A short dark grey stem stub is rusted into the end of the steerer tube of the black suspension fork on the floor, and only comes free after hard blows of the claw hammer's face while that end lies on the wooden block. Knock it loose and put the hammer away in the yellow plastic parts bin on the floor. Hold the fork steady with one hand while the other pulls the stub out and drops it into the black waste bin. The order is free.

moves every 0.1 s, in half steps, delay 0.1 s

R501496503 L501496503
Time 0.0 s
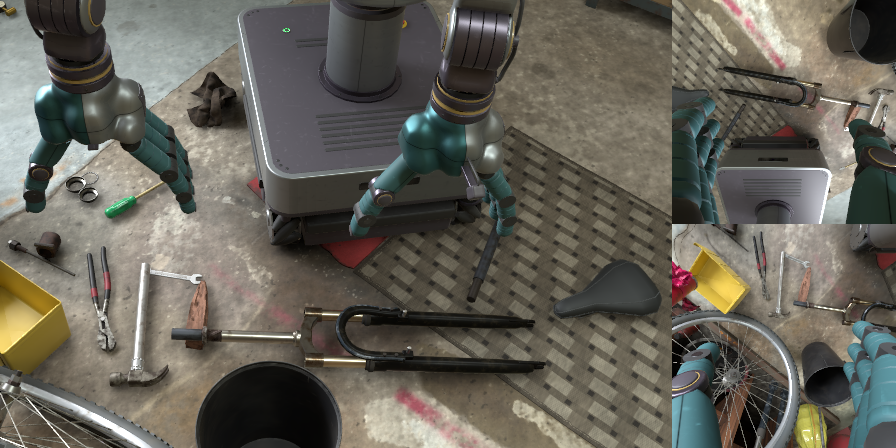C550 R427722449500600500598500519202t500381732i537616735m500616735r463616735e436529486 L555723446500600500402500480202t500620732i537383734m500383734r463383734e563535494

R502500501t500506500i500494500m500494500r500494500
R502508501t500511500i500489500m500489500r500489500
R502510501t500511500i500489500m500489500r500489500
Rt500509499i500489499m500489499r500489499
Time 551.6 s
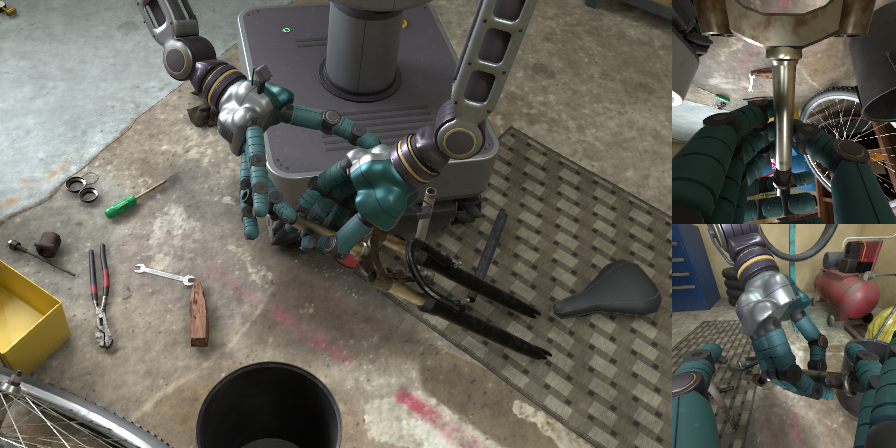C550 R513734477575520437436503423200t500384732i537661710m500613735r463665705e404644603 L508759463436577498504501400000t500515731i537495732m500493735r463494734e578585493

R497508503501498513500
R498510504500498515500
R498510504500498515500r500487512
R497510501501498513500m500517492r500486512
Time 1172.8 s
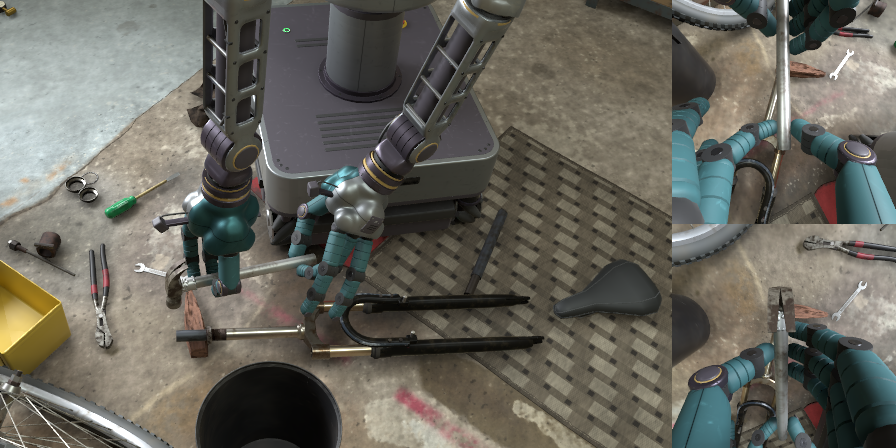C550 R463791459487599496463499593014t500472731i537516734m500515735r463516734e482594475 L505796477445581479464500593015t500523731i537376732m500480733r463375732e579618504

R501492503
R501496503t500514495i500493498m500490496r500493498 L499498502
Rt500505498i500497499m500496498r500497499
Rt500499500i500501500m500501500r500501500
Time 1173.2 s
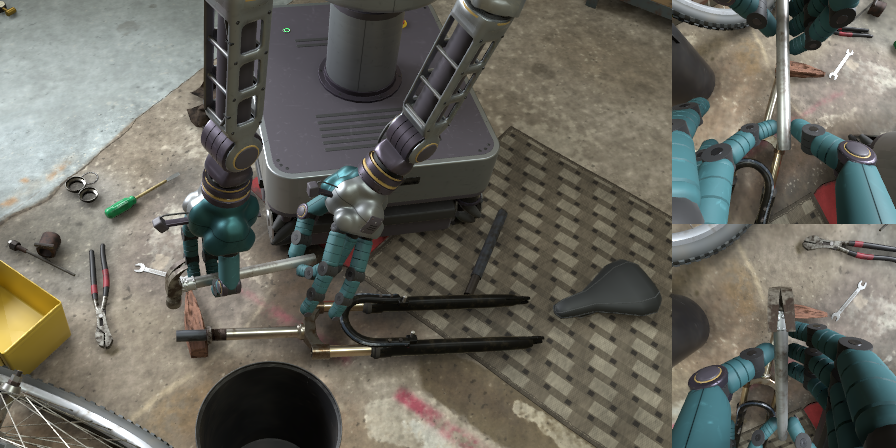C550 R463791459487599496463499593015t500472731i537516734m500515735r463516734e483594475 L505797477445581479464500593015t500523731i537376732m500480733r463375732e579618504

Rt500499500m500501500
R500490500t500499500i500502500m500502500r500502500
Rt500499499i500502499m500501499r500502499
Rt500494500i500511500m500510500r500511500
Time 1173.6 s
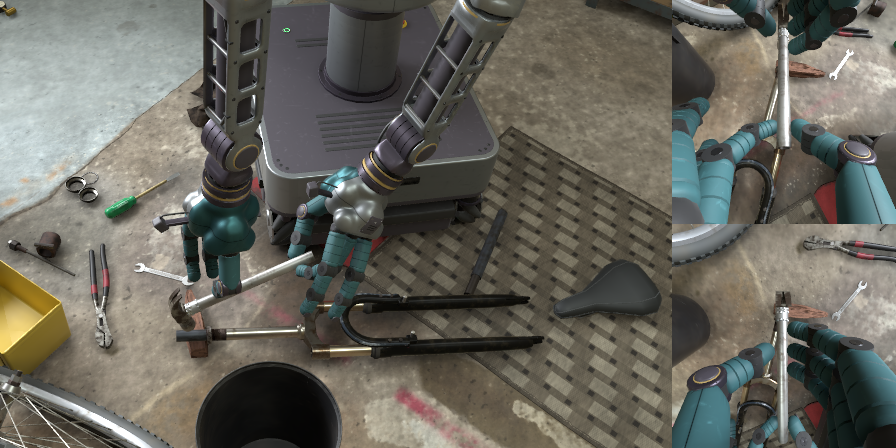C550 R463790459487599496463499593019t500470732i537518734m500517735r463517734e482594475 L504797477445581479464500593015t500523731i537376732m500480733r463375732e579618505

Rt500493500i500512500m500514500r500513500 Lt500485494m500523490r500502501
Rt500495501m500512500 Lt500490497i500502501m500516494r500503502
Rt500499500i500505500 Lt500494498m500510496
Rt500502500 Lr500501501
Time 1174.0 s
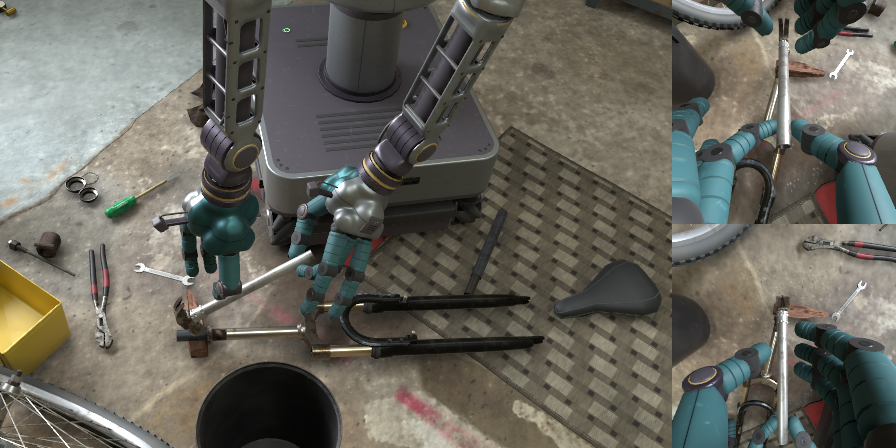C550 R463790459488599496463499593037t500464732i537529734m500530735r463530734e482594475 L505797477445581479464500593015t500523731i537377732m500480733r463377733e579618505

Ri500501500 Li500500501
Li500499500r500499499
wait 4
R501498503
R501500503
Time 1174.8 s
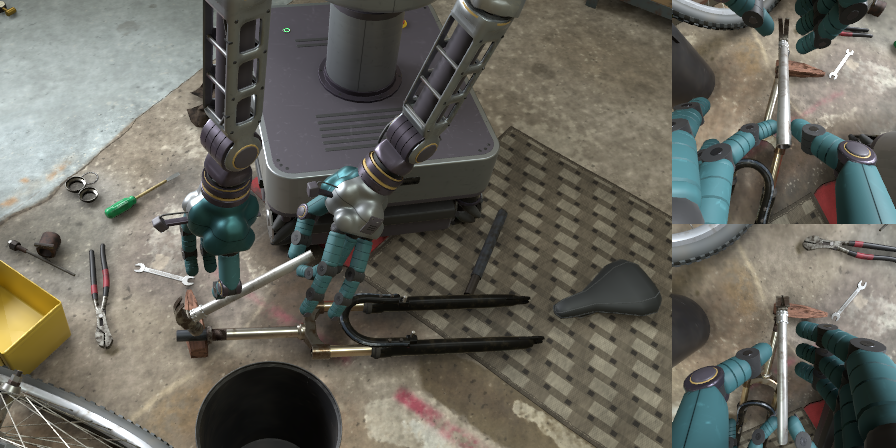C550 R463791459488599496463499593037t500466732i537530734m500531735r463531734e482594475 L505797477445581479464500593016t500524731i537376733m500479734r463376732e579618505

hold
hold
hold
R498506499502500494500
R496518498503500486500
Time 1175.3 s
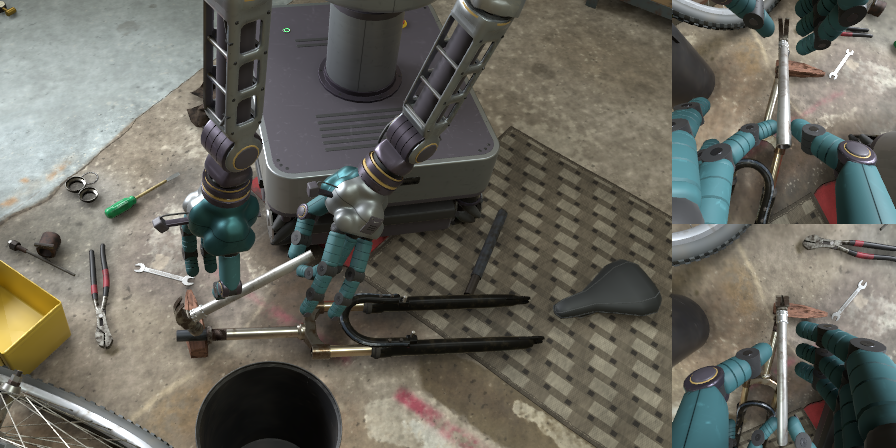C550 R463791459488599496463499593037t500466732i537530734m500531735r463531734e482594475 L505797477445581479464500593016t500524731i537376733m500479734r463376732e579618505

R492534499507500477500
R494544500510500471500
R496550500511500468500
R497550501511500468500
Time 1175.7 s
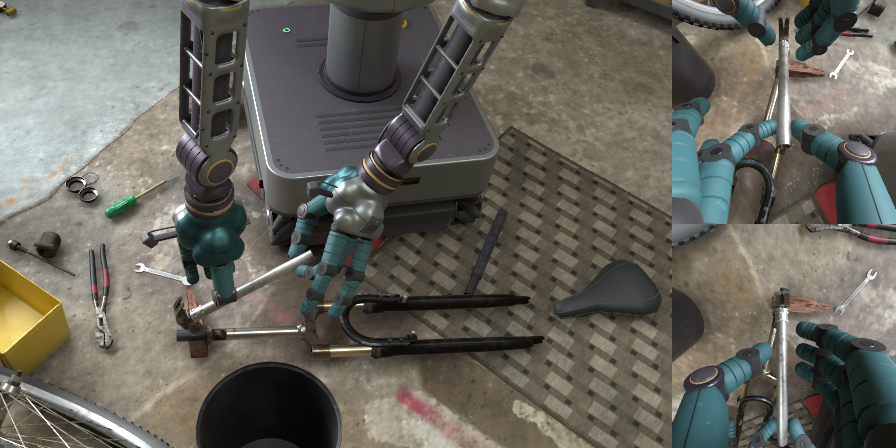C550 R463798459501600502463499593037t500466732i537530734m500531735r463531734e475602478 L505797477445581479464500593016t500524731i537376733m500479734r463376732e579618505

R497546501508500469500
R501542503507502473500
R501534503503502477500
R504526502501502483500
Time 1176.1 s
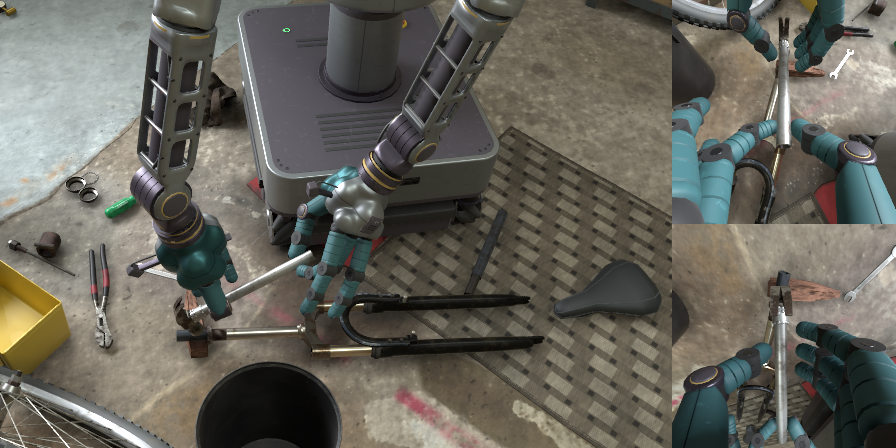C550 R464808459522597511463498593037t500466732i537530734m500531735r463531734e467621488 L505797477446581479464500593016t500524731i537376733m500479734r463376732e579618504

R502516501497500490500
R502508501498500495500
hold
R501498503498502499500
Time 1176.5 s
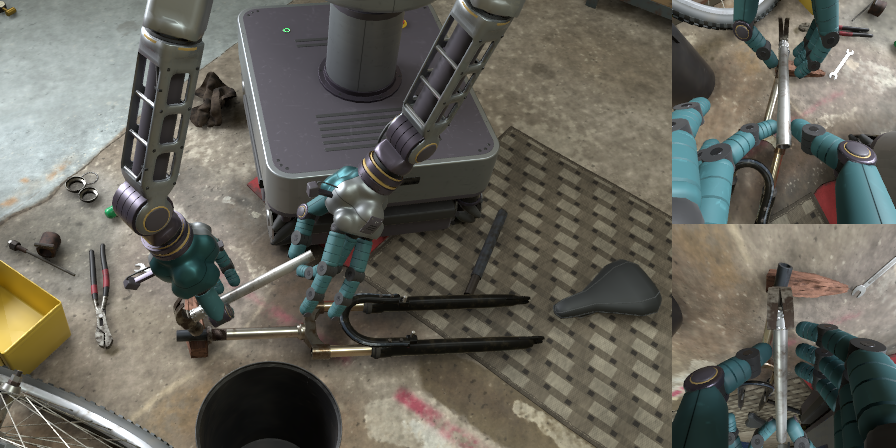C550 R465812460531594513463499593037t500466732i537530734m500531735r463531734e463632497 L505797477445581479464500593016t500524731i537376733m500479734r463376732e579618505

hold
Rt500503500i500498500m500497500r500498500
Rt500505500i500496500m500495500r500495500
Rm500495500
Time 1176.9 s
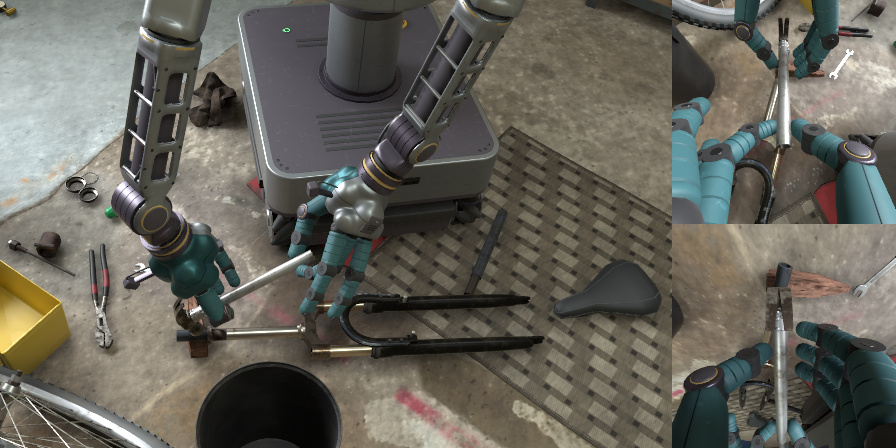C550 R465812460531594512463500593036t500467732i537530734m500531735r463531734e462632497 L504797477445581479464500593016t500524731i537376733m500479734r463376732e579618505

Rt500505500i500496500m500495500r500495500
Rt500505500i500496500m500495500r500495500
Rt500499500i500496500m500495500
Ri500496500m500495500r500495500
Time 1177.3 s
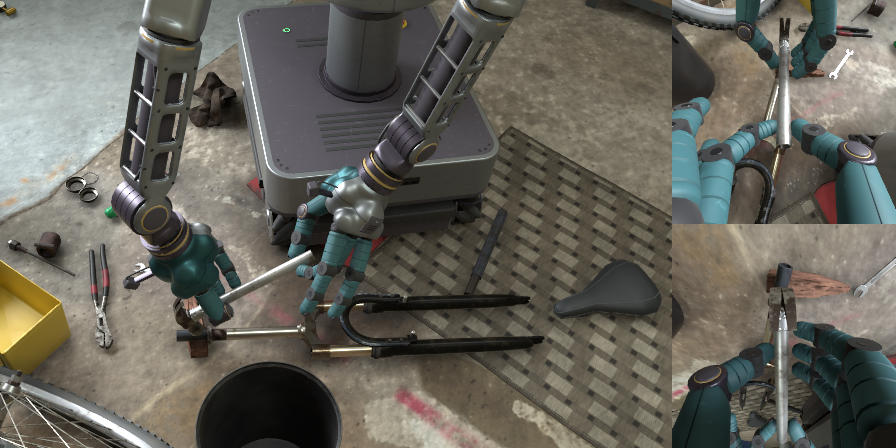C550 R465812460531594512463500593025t500472732i537525734m500525735r463525734e462632497 L504797477445581479464500593016t500524731i537376733m500479733r463376732e579618505

Rt500498500i500496500m500495500r500495500 Lt500492498m500512496
Ri500496500m500495500 Lt500493498m500511497
Ri500496500m500494500r500495500
Ri500496500m500494500r500495500 Lm500511496
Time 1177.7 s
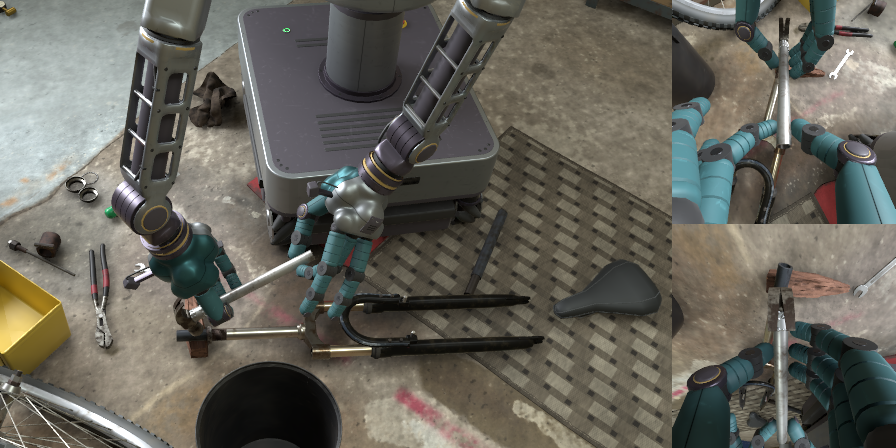C550 R465812460531594512463500593021t500470732i537521734m500519735r463519734e462632497 L505797477445581479464500593016t500524731i537376733m500479734r463376732e579618505

Ri500496500m500494500r500495500 Lt500491497i500499499m500514495r500499500
Ri500496500m500499499r500495500 Lt500493498m500511496
Ri500496500r500499500
Ri500496500m500501499r500501500 Lr500501500
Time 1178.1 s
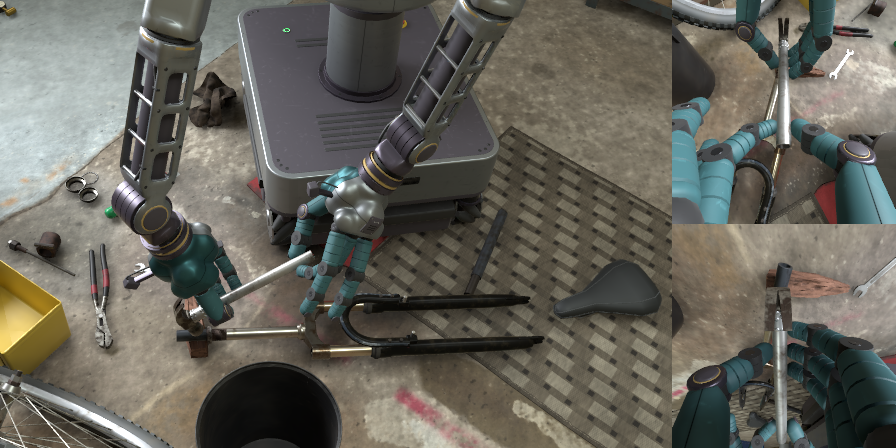C550 R465812460531594512463500593017t500469732i537516734m500515735r463514735e462632497 L505797477445581479464500593016t500523731i537376732m500479734r463375732e579618505

Rt500504499i500499500m500497499r500498499
Rt500511496i500496498m500493498r500493497
Rt500518493i500493496m500490496r500490496
Rt500520492i500491496m500490496r500489496
Rt500519493
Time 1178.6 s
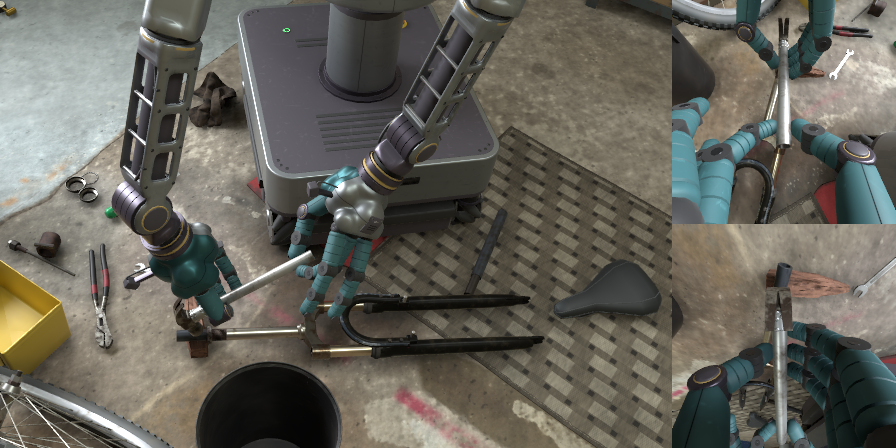C550 R465812460531594512463500593014t500471731i537514734m500514734r463513734e462632497 L505797477445581479464500593016t500523731i537376732m500479734r463377732e579618505

hold
hold
Rm500490496
hold
R501492498
R499490497
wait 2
R500492500
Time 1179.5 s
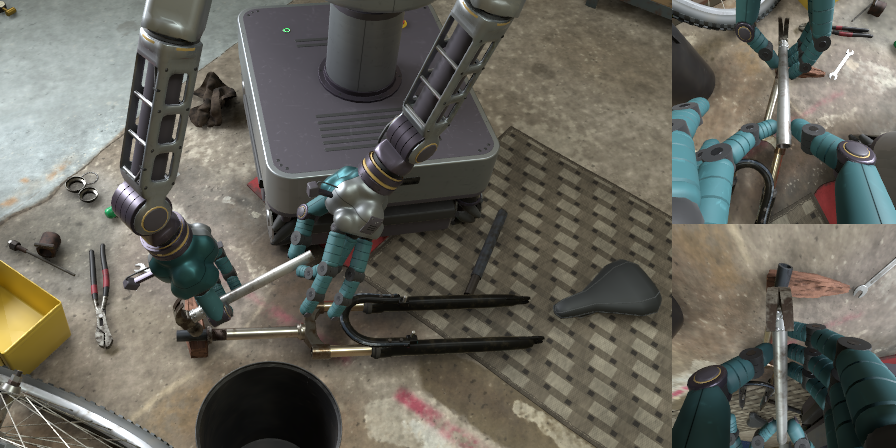C550 R465812460531594512463500593014t500472731i537514734m500514734r463513735e462632497 L504797477445581479464500593016t500523731i537376732m500479734r463376732e579618505

hold
Lt500497499m500506498
Lt500499500m500501500
Lt500501500m500499500
Lt500502500m500498500
Lt500503500m500498500
Lt500503500m500497500
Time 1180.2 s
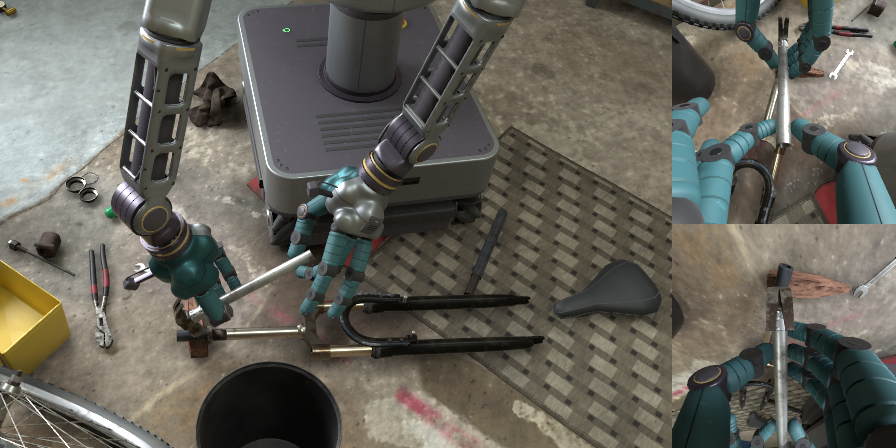C550 R465812460531594512463500593014t500472731i537514734m500514734r463513734e462632497 L504797477445581479464500593020t500525732i537376732m500477734r463376732e579618505

Lt500503500
hold
Lt500502500i500482491m500499500r500482491
Lt500502500i500473485m500499500r500473485
L500494500502500494500i500474485m500499500r500471483
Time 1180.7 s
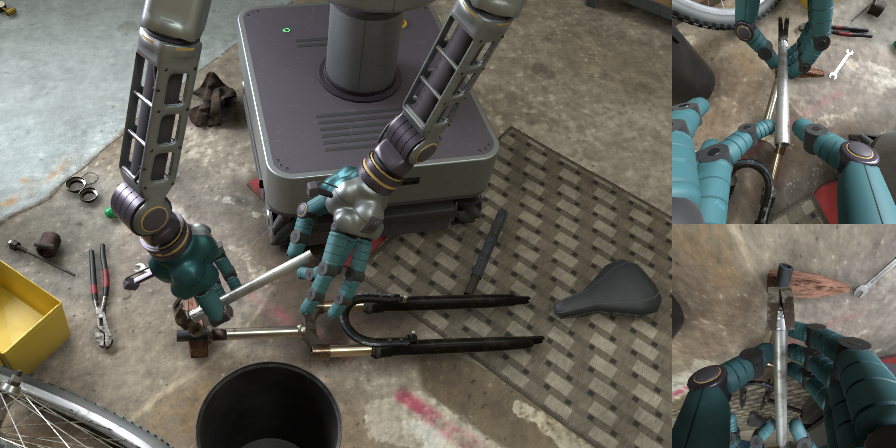C550 R465812460531594512463500593014t500472731i537515734m500514734r463513734e462632497 L504797477445581479464500593026t500528732i537373731m500474734r463373731e579618505

L496492498507500483500i500479486m500499500r500477484
L493490497510500471500i500486489m500499500r500485489
L492492499512500466500i500490492r500491492
L492492499512500466500i500494495r500495496
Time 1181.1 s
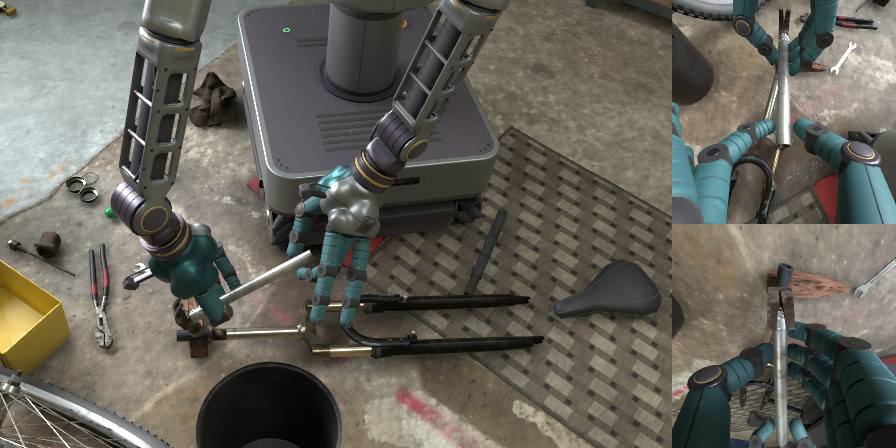C550 R465812460531594512463500593014t500472731i537515734m500514734r463513734e462632497 L504797477453587482464500593028t500530732i537342712m500473735r463341711e571613503

L493492497512500466500
Rt500517494i500490496 L493490497512502466500
L491492496512502466500
L494492500509502473500
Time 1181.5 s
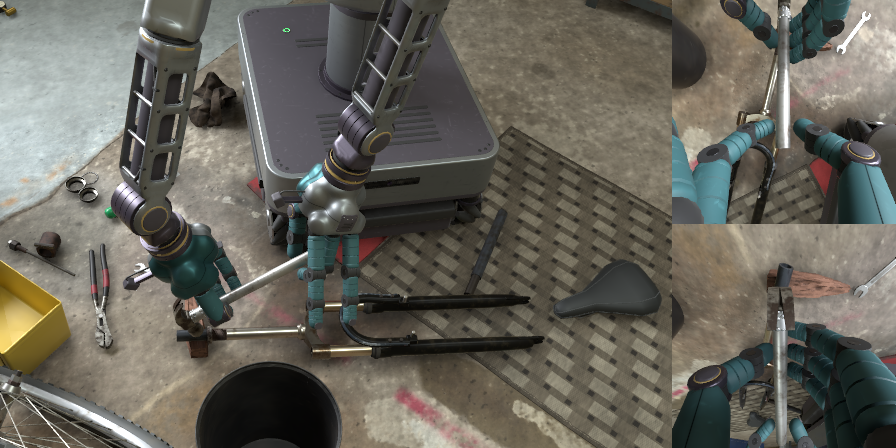C550 R465812460531594512463500593014t500472731i537515734m500514734r463513734e462632497 L504796476474596490464500593028t500530732i537337707m500473735r463336707e553605503

Li500499499
L500494500500500496500
hold
Lt500495500m500505500
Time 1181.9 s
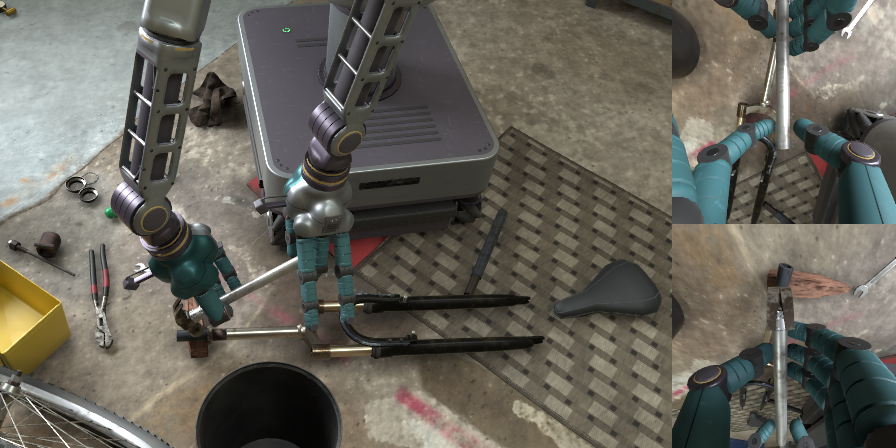C550 R465812460531594512463500593014t500472731i537514734m500514734r463513734e462632497 L503796476485599495464500593028t500530732i537337708m500473735r463336707e546605505

hold
Lt500495500m500505500
Lt500495500m500505500
Lt500495500m500505500
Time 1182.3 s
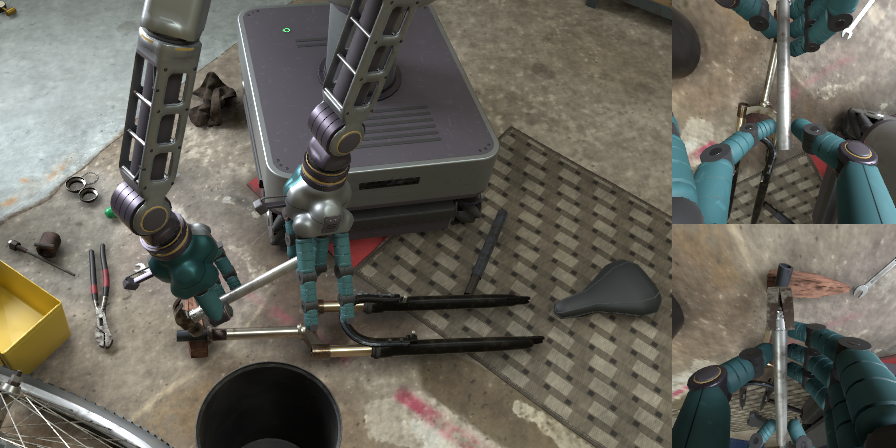C550 R465812460531594512463500593014t500472731i537514734m500514734r463513734e462632497 L503796476485599494464500593019t500525732i537337708m500478735r463336707e546605505

Lt500499500m500501500
Lt500494497i500501501m500511495r500502502
Lt500487494i500506505m500522490r500507506
Lt500482492i500511509m500529487r500511509
Li500512509m500527488r500511509
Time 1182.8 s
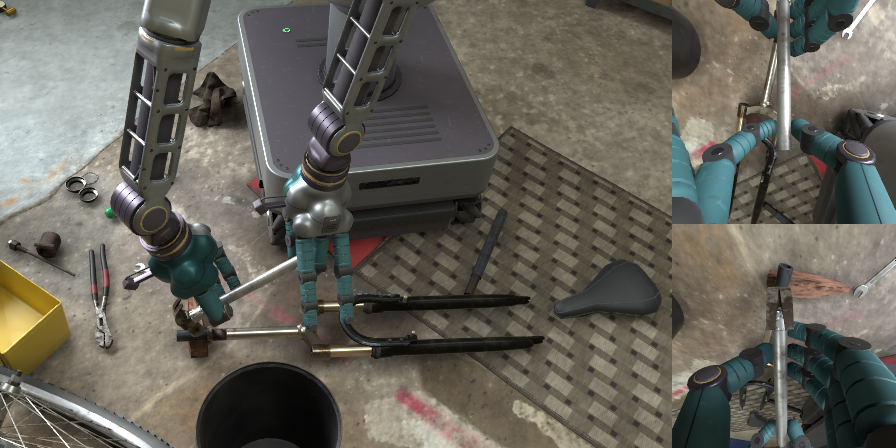C550 R465812460531594512463500593014t500472731i537514734m500514734r463513734e462632497 L503796476485599494464500593014t500522731i537341711m500480734r463340710e546605505

Lt500483493i500510508m500527488r500510508
Li500510507r500510507
Li500511507r500511507
Li500507505r500509506
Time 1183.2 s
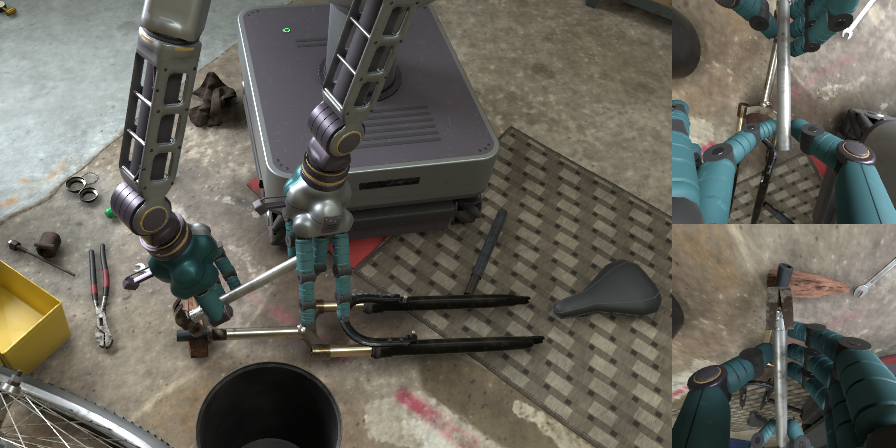C550 R465812460531594512463500593014t500472731i537514734m500514734r463513734e462632497 L503796476485599494464500593013t500522731i537354722m500481734r463353721e546605505

Li500508504r500510506
Lt500487495m500521491r500507504
Lt500496499i500501500m500507498r500500499
Lt500501500i500495497m500499500r500494496
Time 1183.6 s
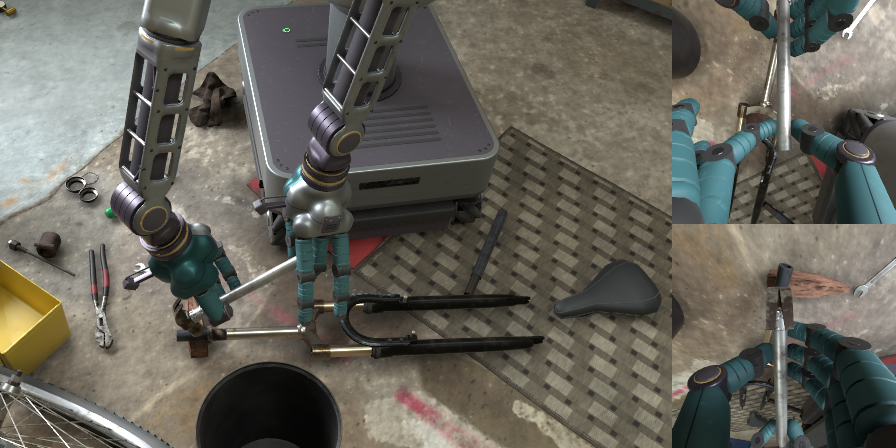C550 R465812460531594512463500593014t500472731i537514734m500514734r463513734e462632497 L503796476485599494464500593013t500522731i537365727m500481734r463364727e546605505

Lt500501500m500499500
Lt500502500m500499500
Lt500502499m500499499
Lt500505500i500495497m500496500r500495497
Lt500506500i500486490m500494500r500487491
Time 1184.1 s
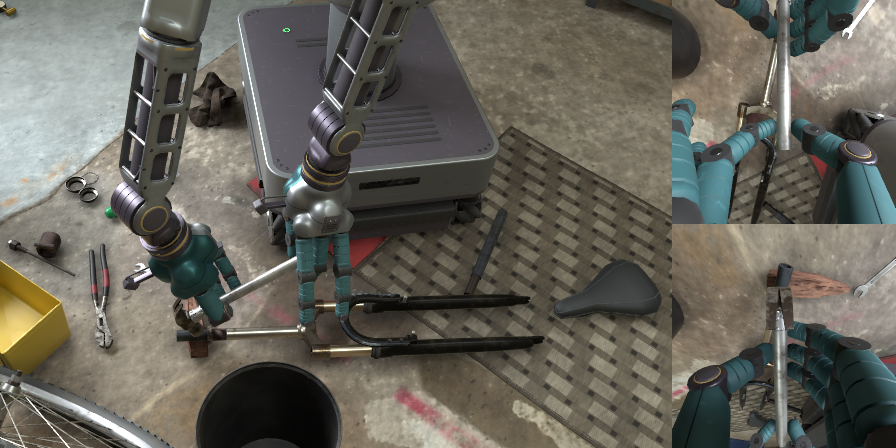C550 R465812460531594512463500593014t500472731i537514734m500514734r463513734e462632497 L503796476485599494464500593019t500525731i537359724m500478734r463358723e546605505

Lt500504501i500482487m500496501r500484488
Li500484487m500498500r500485488
Li500489491r500490492
L499492502r500494495
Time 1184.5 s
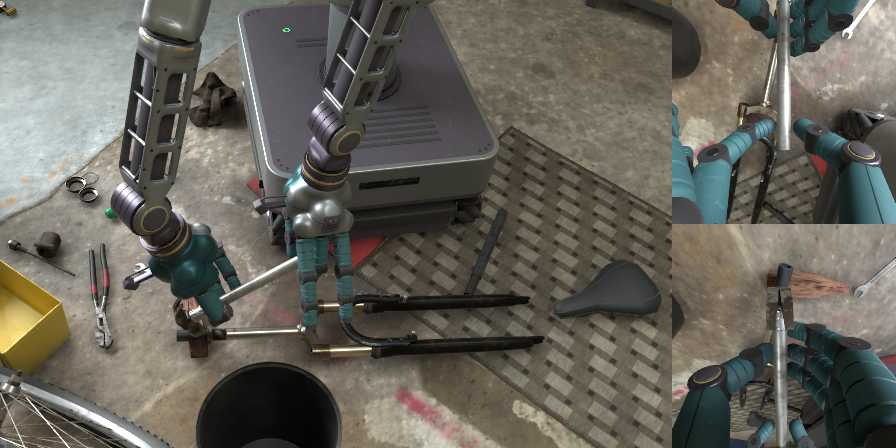C550 R465812460531594512463500593014t500472731i537514734m500514734r463513734e462632497 L503796476485599494464500593028t500530732i537341711m500473734r463341711e546605505

L497490501t500497500i500496496m500502500r500496497
Lt500495500i500498498m500504500
Lt500495500
Lt500495500m500504500
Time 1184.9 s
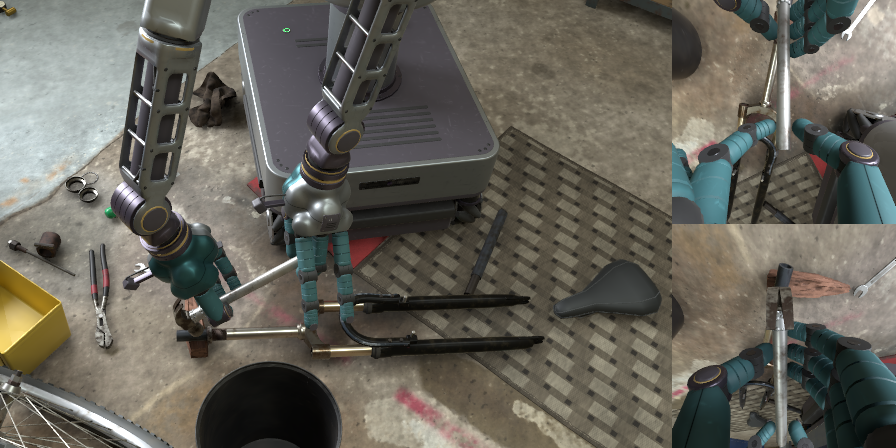C550 R465812460531594512463500593014t500472731i537514734m500514734r463513734e462632497 L503795476485599494464500593023t500527732i537336707m500476734r463335706e545604505

Lt500495500m500504500
Lt500499500m500501500
Lt500494497i500504504m500511496r500503502
Lt500487494i500509508m500521491r500507506
Lt500482492i500510508m500528487r500510508
